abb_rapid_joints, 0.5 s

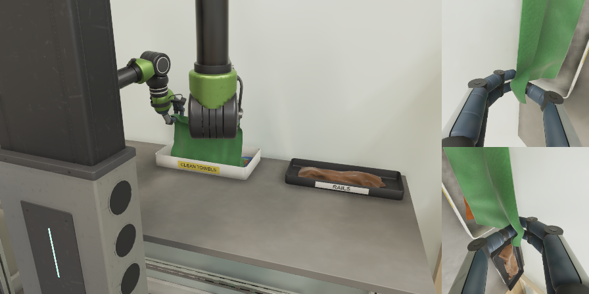R joints -22 -7 109 -3 -96 24, 508 -104 183, 73 -4 -68, 68 -4 73, 0, tips 0 -4 142, 12 7 145, -12 7 145. L joints -18 -7 109 -2 -95 15, 518 112 183, 74 -4 -68, -68 3 -74, 0, tips 0 5 142, 12 -7 145, -12 -7 144. Torso joints 834. Base. Camera -588 -517 566, 86 36 -37, 38 -92 0
T_ROB_R: MoveAbsJ [-21.7,-6.9,109.3,-3.1,-95.8,24.4], vmax, fine, tool0;
T_ROB_R: g_MoveTo 0.0;
T_ROB_R: Set_thumb [0.0,-4.1,141.8];
T_ROB_R: Set_index [11.5,6.7,144.5];
T_ROB_R: Set_middle [-11.5,7.5,144.9];
T_ROB_L: MoveAbsJ [-17.9,-6.7,109.2,-1.9,-95.3,14.8], vmax, fine, tool0;
T_ROB_L: g_MoveTo 0.0;
T_ROB_L: Set_thumb [0.0,4.5,141.7];
T_ROB_L: Set_index [11.5,-6.6,144.9];
T_ROB_L: Set_middle [-11.5,-7.1,144.4];
Set_torso [834.4];
Set_base [0.0,0.0,0.0];

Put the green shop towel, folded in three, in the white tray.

T_ROB_R: MoveAbsJ [-19.5,-1.6,100.8,-2.2,-94.9,22.4], vmax, fine, tool0;
T_ROB_R: Set_thumb [0.0,2.8,138.7];
T_ROB_R: Set_index [11.5,-0.1,141.5];
T_ROB_R: Set_middle [-11.5,-0.2,141.7];
T_ROB_L: MoveAbsJ [-16.0,-1.3,100.3,-1.0,-94.1,13.1], vmax, fine, tool0;
T_ROB_L: Set_thumb [0.0,-2.2,138.7];
T_ROB_L: Set_index [11.5,0.3,141.8];
T_ROB_L: Set_middle [-11.5,-0.2,141.4];
Set_base [-0.1,0.0,0.0];
